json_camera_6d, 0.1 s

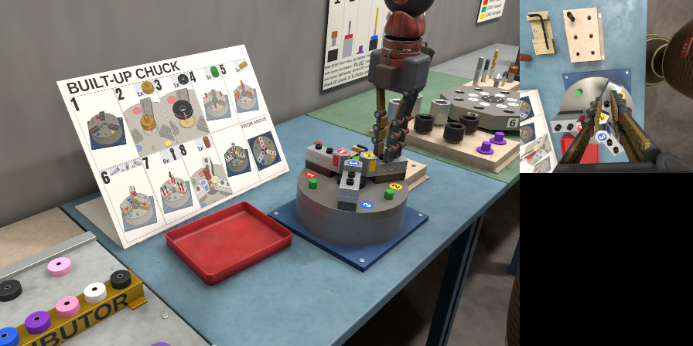R 239 -48 852, -1 88 47, 68 35 -65, 17. Camera 507, 1 -88 -47
{"arm": {"position": [0.239, -0.048, 0.852], "rotation": [0.736, -0.314, 0.600, 0.677, 0.349, -0.647], "gripper": 0.017}}

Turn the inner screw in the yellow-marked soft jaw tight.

{"arm": {"position": [0.237, -0.048, 0.854], "rotation": [0.452, -0.417, 0.789, 0.892, 0.216, -0.397], "gripper": 0.027}}
